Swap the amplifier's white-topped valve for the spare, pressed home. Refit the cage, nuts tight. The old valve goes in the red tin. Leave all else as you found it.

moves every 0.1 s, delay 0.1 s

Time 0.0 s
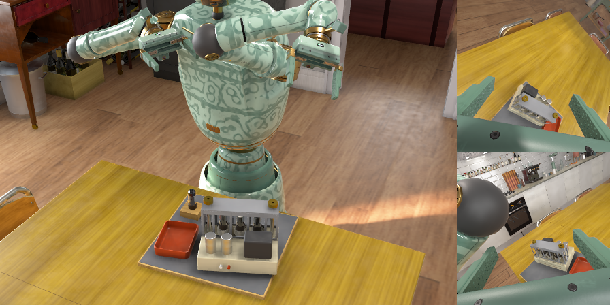C532 R462652611551516416414509449110e377675689 L547653563487560421407466490110e484637609

hold
R500499501 B501501504
B504503514
L501500500 B508505527
B511508541
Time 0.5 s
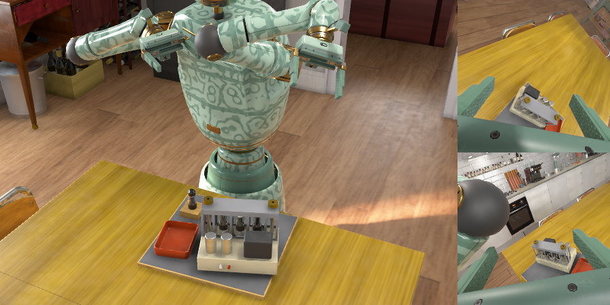C532 R466652608555516418416509446110e378675682 L553653563490560421407466486110e488637606

B514511552
R502500499 B516513561
B518514568
B519515573
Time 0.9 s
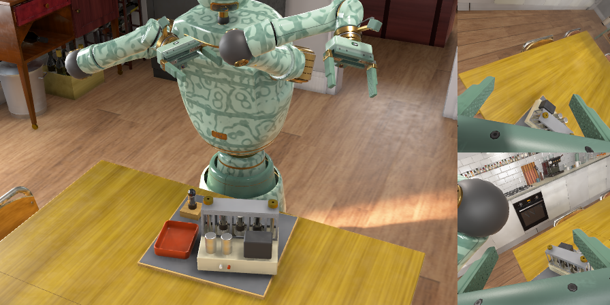C532 R486652593569516429427509432110e386675650 L579653565505560420411466469110e508637596

B520515574
B520515573
B519514570
B516513563
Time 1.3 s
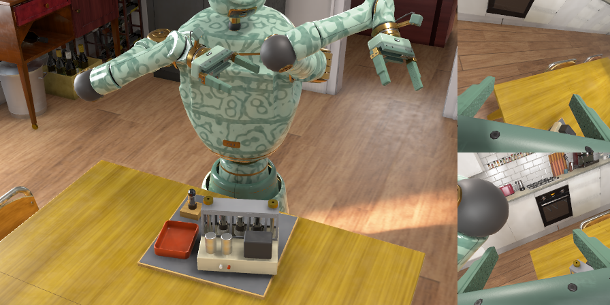C532 R514652580583516446444509417110e403675614 L610653573522560423420466450110e534637588

B514511554
B512509543
B509506531
B505503517
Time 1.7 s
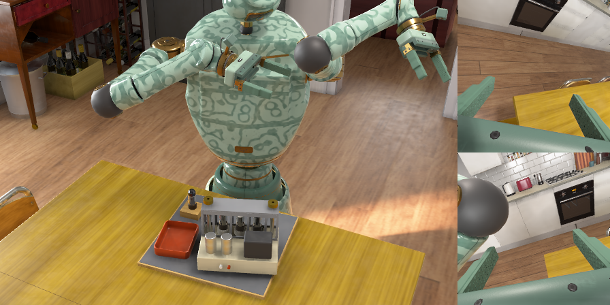C532 R532652575589516458456509411110e418675594 L629653582532560427428466440110e551637586

hold
hold
hold
hold
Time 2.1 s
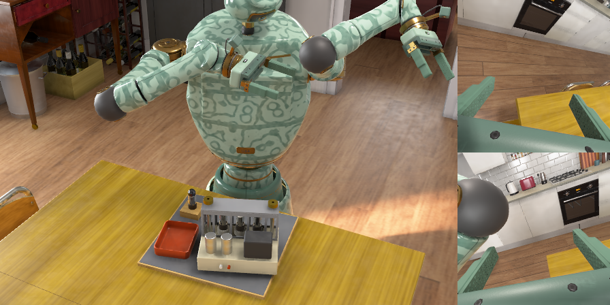C532 R533652575590516458457509410110e419675593 L629653583533560427428466439110e552637586

hold
hold
hold
Le505507495
Le511513491
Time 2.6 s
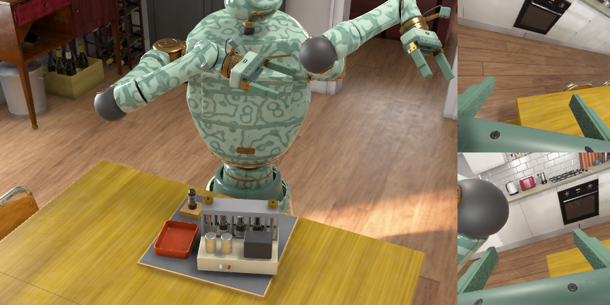C532 R533652575590516458457509410110e419675593 L629653583533560427428466439110e553639585

Le510513491
R500500501503501499460 L500499502500500500460e511512492
R499501501522505495460 L500498509502497500460
R500502500542509490460 L500496516504493500460
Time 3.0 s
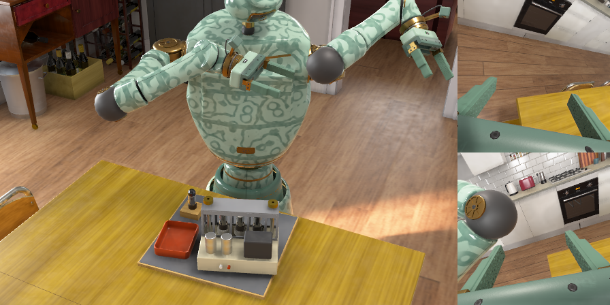C532 R533652575589519458455522414070e420675592 L630653584535561429429467437074e557643582

R500502501550512488476 L500492526506489499472e501501499
R499502502551515488500e510502495 L499490534508486499500e502501499
R499502501550517488500e506497497 L496490537509484500500e501501499
R500502501550519488500e520500493 L493490536509483500500
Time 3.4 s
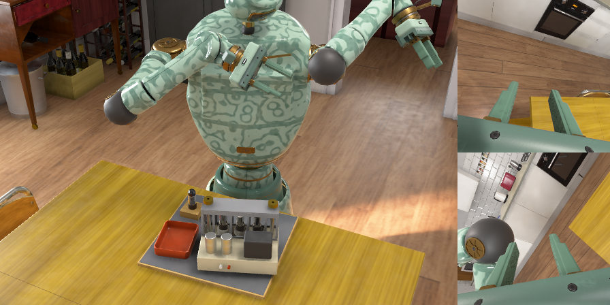C532 R532653575585534461452580465046e426676590 L629649597548567444443475422046e557643582

R500502501549522489500 L490490534509482500500
R499502501548524490500 L488491531509482500500
R499501502547525490500 L485491530509482500500
R499502502546527490500 L483492529508482500500
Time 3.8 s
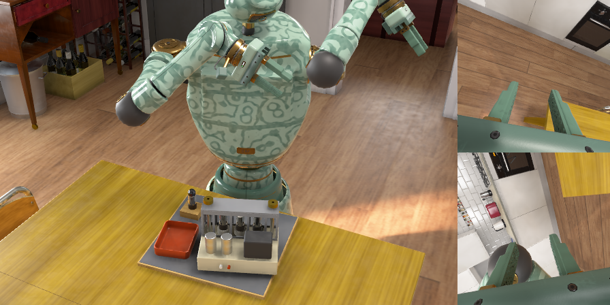C532 R532654576579550463468584545046e435675588 L623645611560573467466486407046e556646581

R499502501545529490500 L482493526508482500500
R499502501544531491500 L480493523508482500500
R498501501543533492500 L479493520509482501500
R497502501539532493500 L478493519509482501500
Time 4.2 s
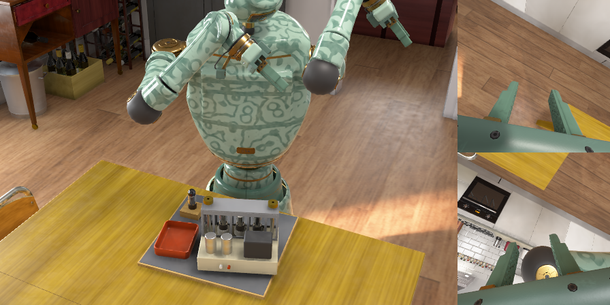C532 R531655576570564468510536593046e443673586 L615642621565576493492498400046e554651580

R494508497525521498500 L478494516508482500500
R488514492511508504500 L477494514508482500500e500516496
R479523486505502509500 L476494513508482500500
R473531483505500512500 L476494511509483500500e503516496
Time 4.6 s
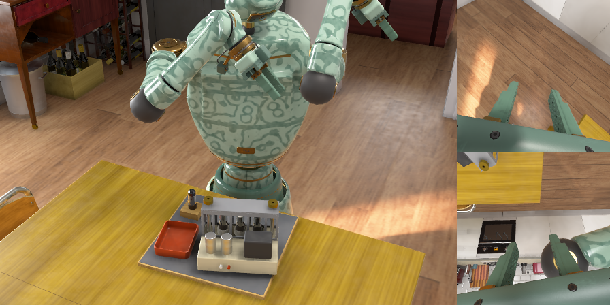C532 R526662572561574472528513595046e441672587 L605639627564575520519510402046e553657579

R470535481506500514500 L475495509509483500500e504517496
R469536479507500515500 L475495508508482500500
R469535479507501514500 L475495507508482499500
R468535480507501514500 L474496506508482499500
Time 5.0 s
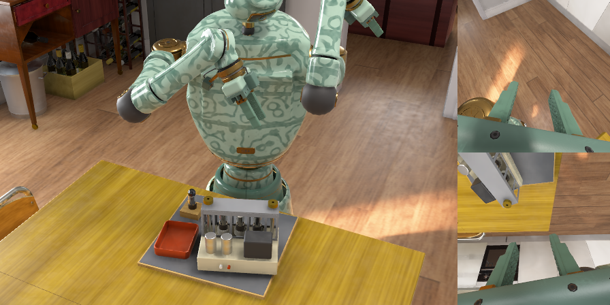C532 R513678563544587480526509596046e432673588 L594637630556570545543521412046e553664578

R468535479507501515500 L472497504507482499500
R468535479507501515500 L472497503506482500500
R468534480507501514500 L471498501506482500500
R468534480507501514500 L470500500506481499500e499515500
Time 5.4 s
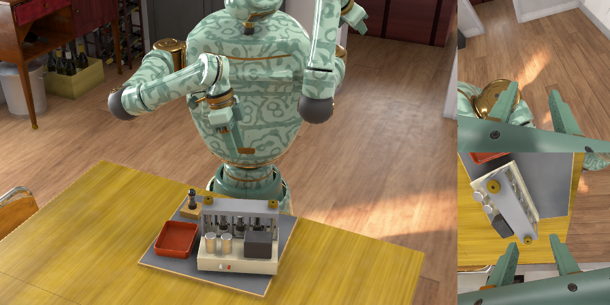C532 R499693554524597489526504596046e428672589 L581636631542564565565529430046e551670578

R469534480506501515500 L469502498505481499500e500515500
R470532481506501514500 L469503496504481500500e498514501
R475525485505501511500 L467505494503481500500e499514501
R482518489503501509500 L465508492502481499500e507514499
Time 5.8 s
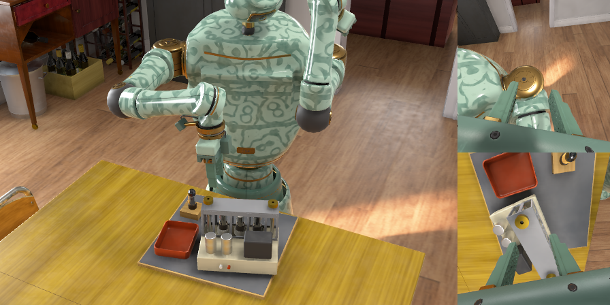C532 R486707546504600499527500596046e428670589 L567637629523558578582532453046e551677578

R491509494501500505500 L466512488500480499500e514515497
L466515485498480500500e532512495
R500499501500500500500 L466519483497481500500e562506493
L467523479495481499500e576498495
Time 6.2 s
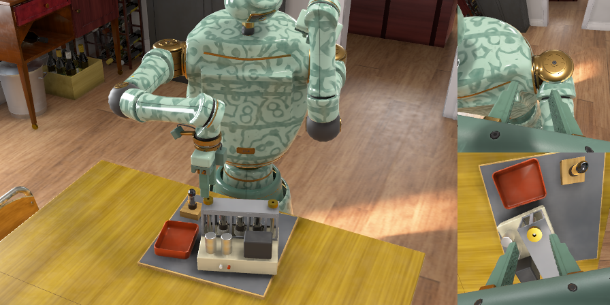C532 R484709544500600500527500596046e429669589 L552644623501558581593529478046e566682576

L470528473493481499500e573490501
L471531469492482499500e562485507
L474533466490482498500e552481510
L478536463489483496500e541479510
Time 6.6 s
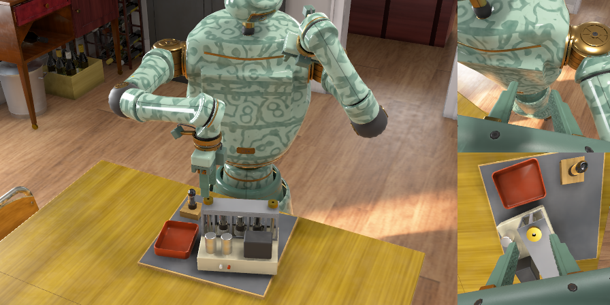C532 R484709544500600500527500596046e429670589 L539657609483567572597524500046e592677578

L481538460488485495500e533478510
R500500500 L484539458487486495500e522482508
L487538457487487495500
L489538456487488494500
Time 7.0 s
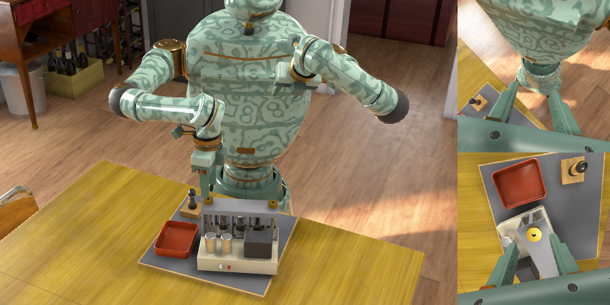C532 R484710544500600500527500596046e429670589 L532674591476580556597517517046e602670581

L491538455486489492500
L492537455486489491500
L492535454486490491500
L493533453486490490500
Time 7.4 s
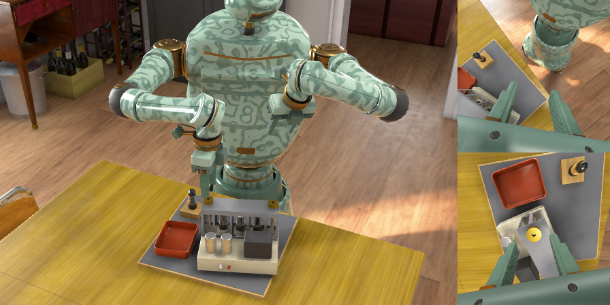C532 R484710544500600500527500596046e429670589 L528690572480591536595509530046e599668580

L494532454486490490500
L494529455485490490500e482502494
L494526456485491490500
L495523458485492490500
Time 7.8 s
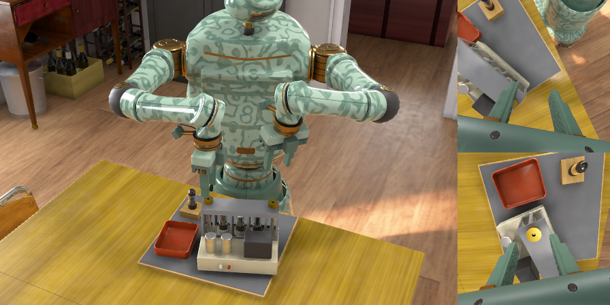C532 R484710544500600500527500596046e429670589 L526704552491598515591502542046e592668578

L497517466487494492500
L498512475490495494500
L499506487494497497500
L499501496
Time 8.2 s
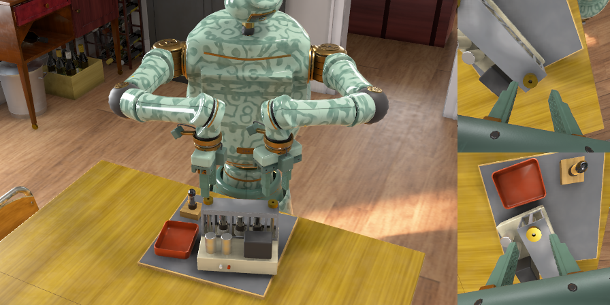C532 R484710544500600500527500596046e429670589 L525710540500600501587499549046e586668577

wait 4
L500499501
hold
hold
R500503501500504500492 L499503502500503500492
R499508501500507500500 L498507503500507500500
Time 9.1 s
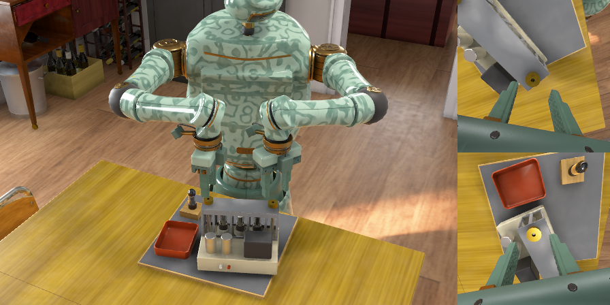C532 R484710544500600500528500596046e429670589 L525710540500600500587500548043e586668577

R499511501500510500500 L497511502500510500500
R499512501500511500500 L497513502500512500500
R499512501500511500500 L498513502500511500500
R500510501500510500500 L499511501500510500500
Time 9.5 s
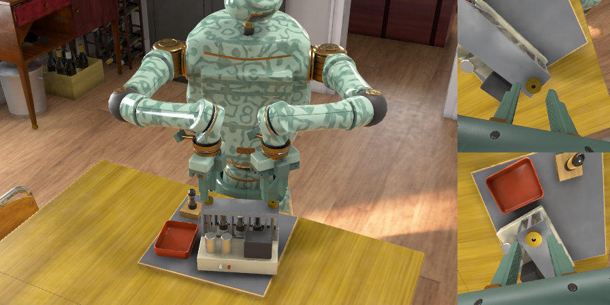C532 R484715544500600500542500591038e429675589 L524715541500600500594500534038e586670576

R500509501500508500500e499504501 L500510501500509500500
R500507501499507500500 L500508501500507500500
R500504501
R500501501500501500500
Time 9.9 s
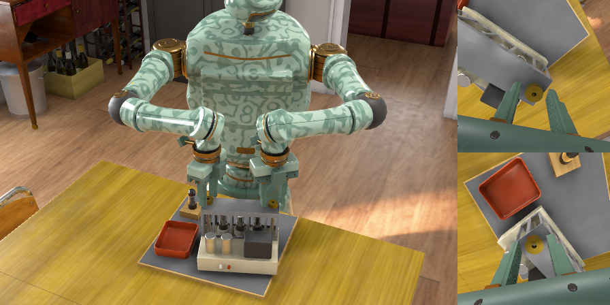C532 R484719544500600500552500585038e428677590 L523719541500600501597500523038e586672577

L500500500499500500500
R500499501500500500476 L500500501499500500476
L500499501500500500500
hold
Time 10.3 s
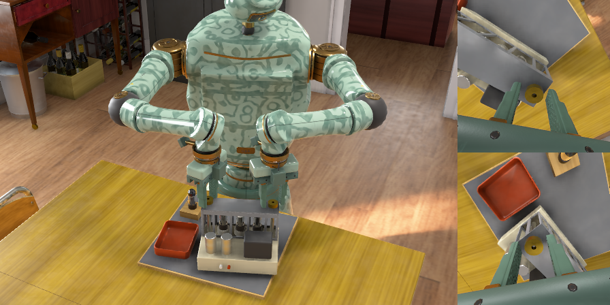C532 R483719544500600500553500585024e428677590 L524719541500600500597500523024e586672577

hold
R500499501500497500500 L500499500500497500500
R500499501500479500500 L500499500500479500500e499508500
R500499501500458500500 L500499500500459500500
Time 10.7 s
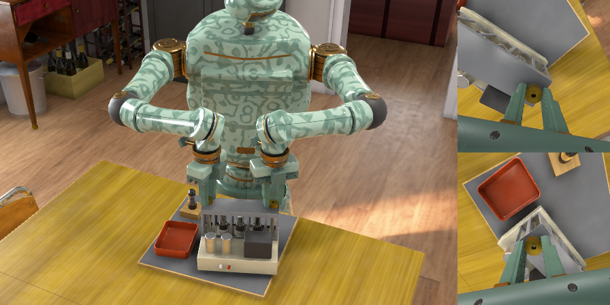C532 R483719544500600500548500588023e428676590 L524719541500600500596500529023e586673577

R500499501500448500500 L500499500500448500500
R500499501500445500500 L500499501500445500500
R500499501501445500500 L500499501500445500500
R500499501501445500500 L500499501500445500500e500502500
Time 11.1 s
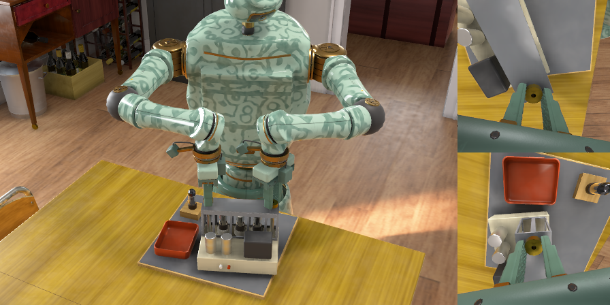C532 R483719544500600500472500596023e427671590 L523719541500600500549500587023e585677577

R500499501500445500500 L500499501500445500500e501497500
R500499501501445500500 L501499502500445499500
R500499501501444500500 L501499502500444499500e500501500
R500499501500445500500 L501499502500444499500e501498500
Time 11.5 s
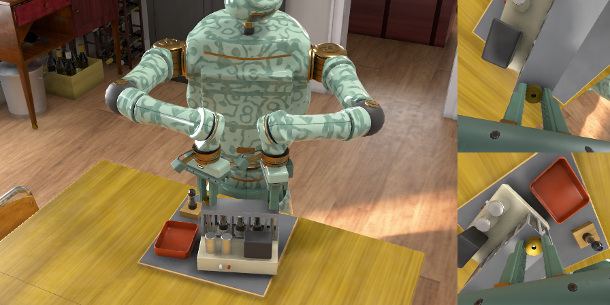C532 R484719544501600500410501544023e427666590 L523719541499600500468500595023e585678577

R499499501500445501500 L500499503500445499500
R499499501500445501500 L500499503500445499500e500499500
R499499501500445500500 L500499503500445499500e500496500
R499499501500445500500 L500499504500445499500
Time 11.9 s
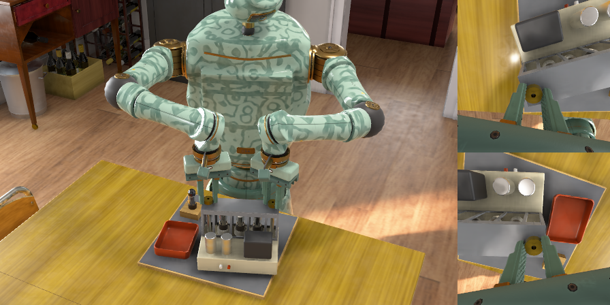C532 R484719544501600500407500463023e427663590 L524719540499600500408499539023e585677577

R499499501500444500500 L500499504500445499500e500499500
R499499501500444500500 L499499504501445499500e499497499
R499499501500445500500 L499499504501445499500e499498499
R499499501500445500500 L499499504501445499500e499499500
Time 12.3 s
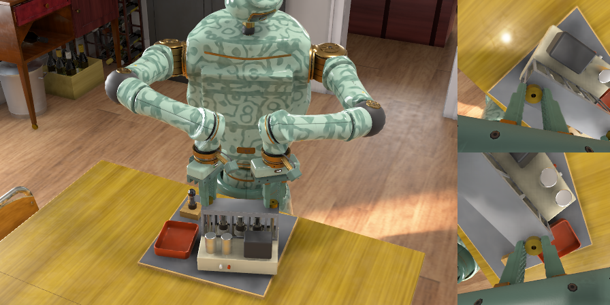C532 R484719544500600500465500406023e428660590 L524719540499600499409499458023e586677577

R499499501500445500500 L498499503501445499500e498499500
R499499501500445500500 L498499503501445499500e498500500
R499499501500445500500 L498499503501445500500e498499499
R499499501500444500500 L498499503501445500500e499496499
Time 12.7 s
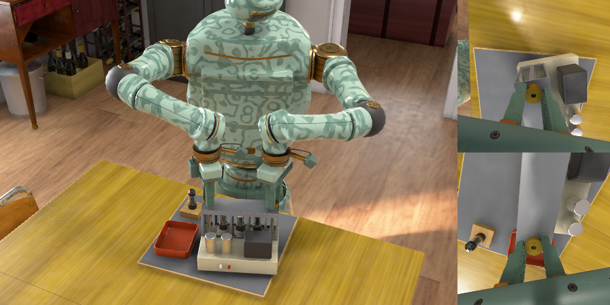C532 R484719544500600500546500411023e428657591 L524719541500600499471499404023e586678577

R499499500500446500500 L498499502501447500500
R499499500500452500510 L497499502501452500510e498499500
R499499500500470500500 L497499502501471500500
R499499501500489500500 L499499501501490500500
